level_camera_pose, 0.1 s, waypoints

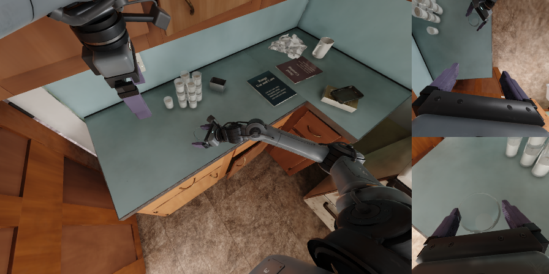R -32 664 374, -72 62 29, 37 0 93, 94. L -147 256 250, 2 100 4, 30 3 -95, 94. Base. Camera 729, 0 87 48, 100 0 0
R492666343428562529537500593094 L463564312502600504530503405094 B500500500

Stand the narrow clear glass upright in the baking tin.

R491668344428562530537500593094
